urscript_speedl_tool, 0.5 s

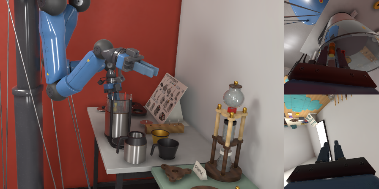R 50 236 1107, 81 21 -55, 56 0 83, 20. L -115 582 1787, 18 96 -19, 71 0 70, 27. Base. Camera 781, 2 28 96, 100 -7 0

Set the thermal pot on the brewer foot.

speedl(in_tool([0.123, 0.078, -0.059, -0.24, 0.37, -0.08]), a=5) # right
rq_move(160) # right
speedl(in_tool([-0.033, 0.004, -0.115, -0.03, -0.08, -0.09]), a=5) # left
rq_move(181) # left
set_base([0.000, 0.000, 0.000])
